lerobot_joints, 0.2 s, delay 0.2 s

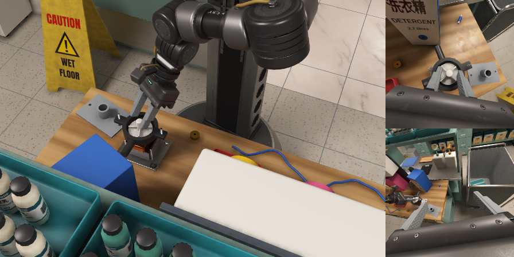R joints 20 106 12 138 -50 6 -51, 443 -373 428, 74 34 -58, 42 -91 -1, 110. L joints 97 15 -110 119 -63 -35 -15, 518 55 128, 49 -22 -84, -42 -91 -1, 36. Torso joints 798. Camera 1029 536 972, -51 -33 -79, -54 84 -1
{"right_j1.pos": 19.8, "right_j2.pos": 105.9, "right_j3.pos": 12.0, "right_j4.pos": 138.2, "right_j5.pos": -50.0, "right_j6.pos": 6.2, "right_j7.pos": -51.5, "right_grip.pos": 100, "left_j1.pos": 97.2, "left_j2.pos": 15.0, "left_j3.pos": -110.4, "left_j4.pos": 119.1, "left_j5.pos": -62.8, "left_j6.pos": -34.6, "left_j7.pos": -15.1, "left_grip.pos": 32, "t1.pos": 798.2}

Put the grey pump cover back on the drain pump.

{"right_j1.pos": 19.9, "right_j2.pos": 105.8, "right_j3.pos": 11.9, "right_j4.pos": 138.1, "right_j5.pos": -50.1, "right_j6.pos": 6.2, "right_j7.pos": -51.7, "right_grip.pos": 100, "left_j1.pos": 100.7, "left_j2.pos": 8.9, "left_j3.pos": -107.3, "left_j4.pos": 119.3, "left_j5.pos": -66.1, "left_j6.pos": -30.7, "left_j7.pos": -10.5, "left_grip.pos": 51, "t1.pos": 798.1}
